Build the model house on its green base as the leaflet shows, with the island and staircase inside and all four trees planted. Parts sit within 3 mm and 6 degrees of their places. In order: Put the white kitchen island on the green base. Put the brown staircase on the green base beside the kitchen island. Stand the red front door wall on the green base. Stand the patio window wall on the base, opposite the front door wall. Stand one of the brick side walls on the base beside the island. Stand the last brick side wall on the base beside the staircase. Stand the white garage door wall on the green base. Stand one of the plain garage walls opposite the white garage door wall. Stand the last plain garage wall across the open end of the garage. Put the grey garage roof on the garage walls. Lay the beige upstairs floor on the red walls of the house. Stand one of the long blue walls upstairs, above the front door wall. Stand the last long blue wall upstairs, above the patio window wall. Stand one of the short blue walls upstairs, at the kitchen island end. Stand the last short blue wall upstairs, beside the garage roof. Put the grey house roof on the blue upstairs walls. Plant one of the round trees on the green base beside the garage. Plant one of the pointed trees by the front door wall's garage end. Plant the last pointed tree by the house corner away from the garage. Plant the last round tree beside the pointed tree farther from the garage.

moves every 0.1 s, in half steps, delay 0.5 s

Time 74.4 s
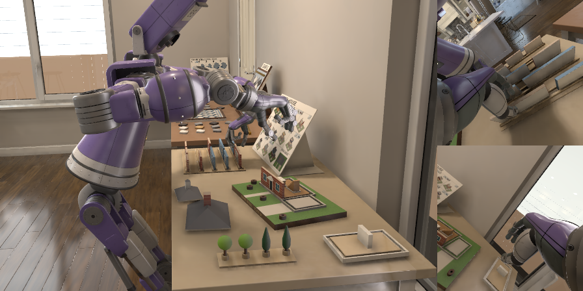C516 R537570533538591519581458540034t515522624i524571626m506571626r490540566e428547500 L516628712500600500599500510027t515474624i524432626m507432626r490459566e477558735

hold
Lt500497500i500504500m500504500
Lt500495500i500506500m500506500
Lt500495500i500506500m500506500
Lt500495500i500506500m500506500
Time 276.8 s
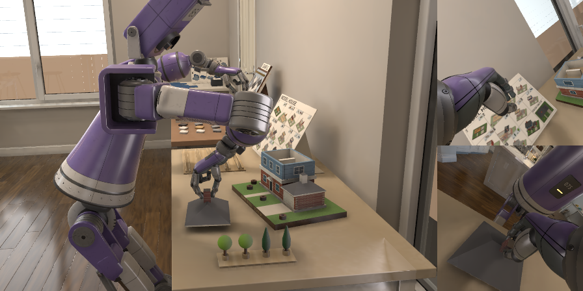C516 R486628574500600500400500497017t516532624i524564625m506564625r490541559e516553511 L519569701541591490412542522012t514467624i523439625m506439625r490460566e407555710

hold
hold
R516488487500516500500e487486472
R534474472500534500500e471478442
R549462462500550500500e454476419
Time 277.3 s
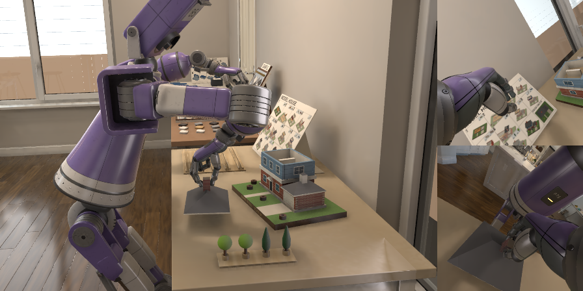C516 R486619574500600500400500497017t515532624i524564625m506564626r490542556e515548510 L519569701541591490412542522012t514467624i523439625m506439625r490460566e407555710

R558458461500560500500e445480416
R560458466500564500500e445482429
R561458474502566499500e446484440
R561458484502564499500e455486454
R559458490500564500500e461488462
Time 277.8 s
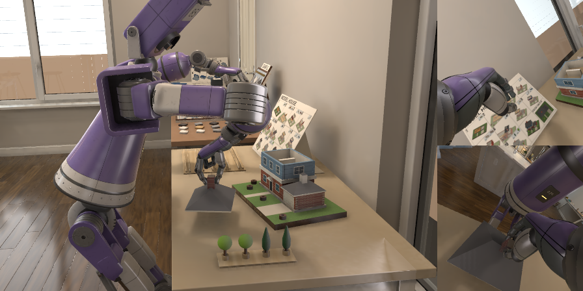C516 R491615570500600500401500515017t515532624i524564625m506564626r490542556e512546504 L519569701541591490412542522012t514467624i523439625m506439625r490460566e407555710

R557460500500564500500e470488473
R558460507500566500500e476484481
R557460516500564500500e487476493 Le498494501
R556462524500564497500
R556462534500566497500
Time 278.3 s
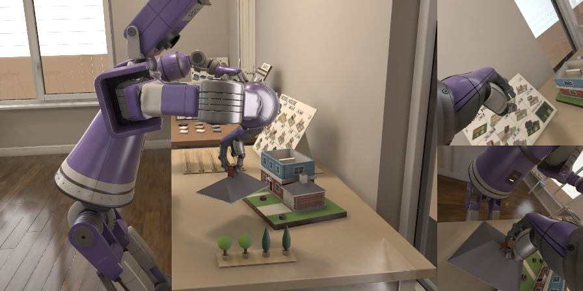C516 R509603563500600501432500573017t515532624i524564625m506564626r490542556e496541483 L519570701541591490412542522012t514467624i523439625m506439625r490460566e407555710

R552466542502566499500
R553466552502566499500e518458529
R551470559499564498500e528444544
R551470569499564498500e535434562
R549474576500564497500e537430581
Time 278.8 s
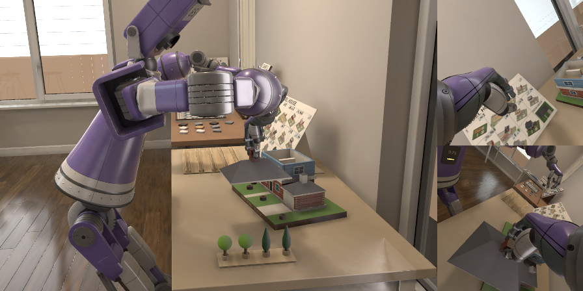C516 R525592568501600500487500599017t515532624i524564625m506564626r490542556e493535482 L519569701541591490412542522012t514467624i523439625m506439625r490460566e407554710

R551476588500566497500t500516494i499493498r500501500
R549484595500566497500
R548490603500564497500
R547498609499564498500e538470652
R539514599497556497500e529488644
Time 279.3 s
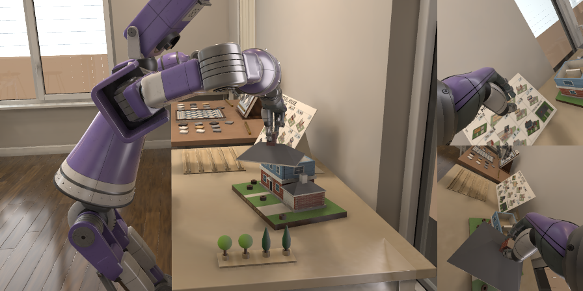C516 R538585583501600499542500591017t515532624i524564625m506564626r490542556e499524491 L519569701541591490412542522012t514467624i523439625m506439625r490460566e407555710

R530528584499544496500e526518618
R517538553500528497500e525540572
R509538526499514498500
R503524510
hold
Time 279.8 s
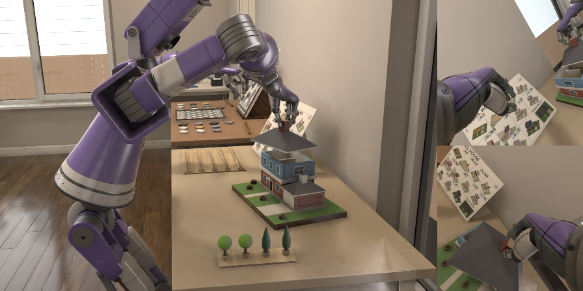C516 R552582612501600498589500546017t515532624i524564625m506564626r490543556e512510532 L519569701541591490412542522012t514467624i523439625m506439625r490460566e407554710

hold
hold
hold
R500508500500502497500
R500516500
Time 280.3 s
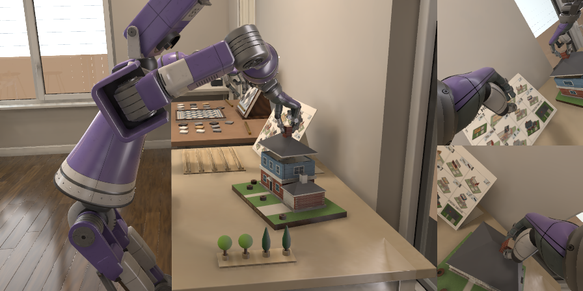C516 R554590620501600497594500534017t515532624i524564625m506564626r490543556e515516543 L519569701541591490412542522012t514467624i523439625m506439625r490460566e407554710

R499520498500502497500t501516495m500490495
R499520498499502496500e507518499
R500512500
hold
hold
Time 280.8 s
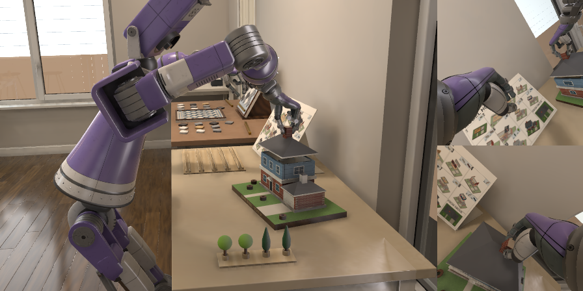C516 R554591620503600497594498533017t515532624i524564625m506564626r490543556e515517543 L519569701541591490412542522012t514467624i523439625m506439625r490460566e407554710

hold
hold
R499500498503502503500
R499500498504504505500
R500504500
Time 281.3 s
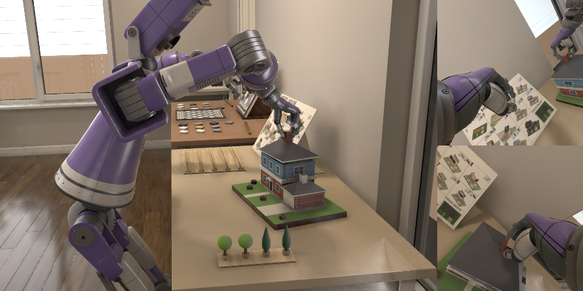C516 R555594620505600497595496532017t515532624i524564625m507563625r490543556e516520543 L519569701541591490412542522012t514467624i523439625m506439625r490460566e407555710

R500508500
R500508500
R500508500
hold
hold
hold
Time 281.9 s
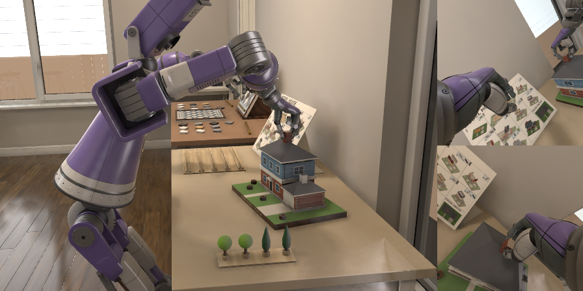C516 R554595620503600499595498531017t515532624i524564625m507563625r490543556e517520543 L519569701541591490412542522012t514467624i523439625m506439625r490460566e407555710

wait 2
Rt501512497i500495499m499492497
Rt501509498i500497499m499493498
Rt501507498i500498499m499495498
R500500500t501505499i500499500m500496499
Rt500502499i500499500m500499499
Rt500499500i500501500m500501500
Rt500499500i500501500m500502500
Rt500498500i500502500m500502500
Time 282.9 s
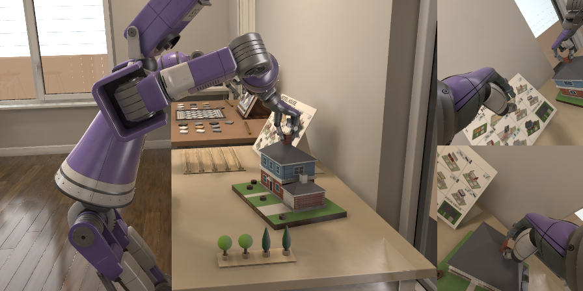C516 R554596620503600498595498531018t515531624i524564625m506564625r490543556e517521543 L519569701541591490412542522012t514467624i523439625m506439625r490460566e407555710

Rt500498500i500503500m500502500
Ri500502500
Rt500498500r500498504
R500498500m500501500r500497506
R500488500r500497507
R500472500i499500500r500499506
R500448500r500500504
R500436500e486466496
R500452500r500500501
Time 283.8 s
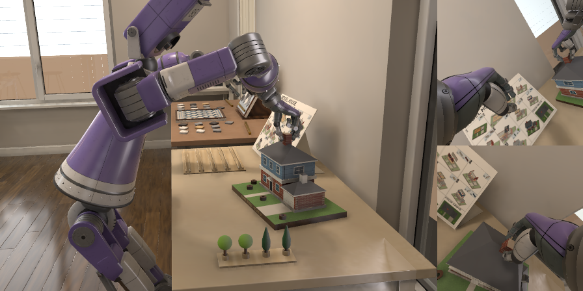C516 R554596620503600498595498531025t515527624i524567625m506567626r490542558e517521543 L519569701541591490412542522012t514467624i523439625m506439625r490460566e407555710

R502478499r500500501
hold
hold
hold
hold
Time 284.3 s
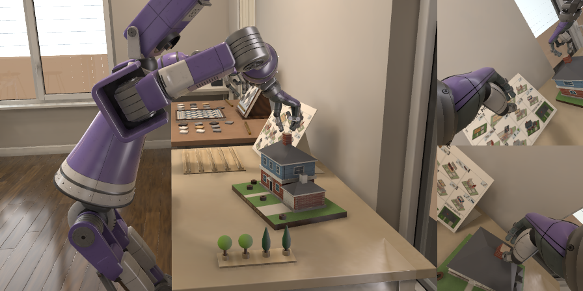C516 R554585620503600499595498531026t515526624i523567625m506568626r490540565e515515541 L519569701541591490412542522012t514467624i523439625m506439625r490460566e407555710

Rt500496501i500506502m500496497
Rt500484502i498518503m499484486
Rt500472501i495529501m499479470
Rt500469498i494528497m500482459
Rt500476496i494520495m501492466
Ri496509497m501497484
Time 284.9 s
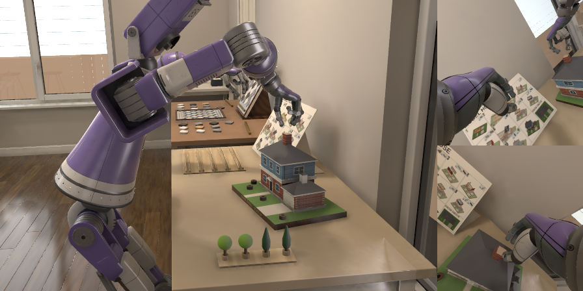C516 R555583620503600498595498531027t515526625i523569626m506567625r490540566e514515541 L519569701541591490412542522012t514467624i523439625m506439625r490460566e407555710

Rm500499494
Rm500500497
Rm500501497
hold
hold
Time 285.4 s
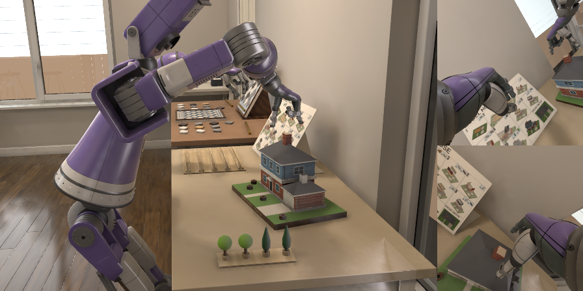C516 R555583620503600498595498531066t514491624i516600626m506544579r490540566e514515541 L519569701541591490412542522012t514467624i523439625m506439625r490460566e407555710

hold
R506508469494488499500t501504501i500497501
R512518436489476496500t501509502
R512528407484466493500i500496501e494506420
R507534388480458491500t500508501i500494501e485504402
R495536380481454490500t500506500i500494500e476512388
R484536379483456488500t500507500i500492500e466516386
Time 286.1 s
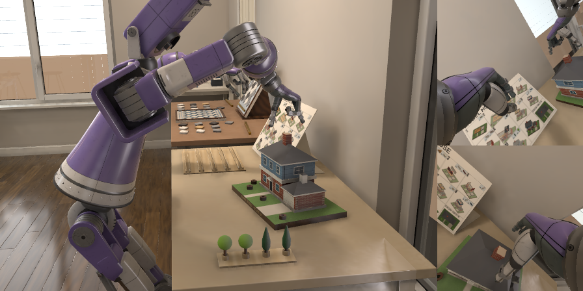C516 R555583620503600498595498531072t515487623i515605624m506544575r490540566e514515541 L519569701541591490412542522012t514467624i523439625m506439625r490460566e407555710

R470538380484456487500i500489500e457528383
R460536388486458486500t500505500i500488500e446548376
R453538389486460486500t500505500i500495500e431570371
R445540388487462484500t500505500i500496500e412580373
R436538390489464486500t500505500e386582382
